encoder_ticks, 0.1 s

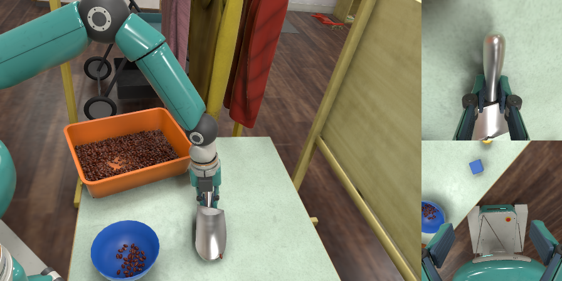R joints -31 53 53 -17 86 34, 551 32 282, 0 0 -100, 0 -100 0, 96. L joints 38 41 90 -26 29 -73, 487 519 26, 18 7 -98, 79 59 19, 16. Torso joints 288. Camera 759 22 684, -40 67 -62, 79 59 13
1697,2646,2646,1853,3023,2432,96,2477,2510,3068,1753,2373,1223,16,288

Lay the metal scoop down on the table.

1697,2646,2646,1853,3023,2432,96,2478,2514,3066,1754,2372,1222,0,288
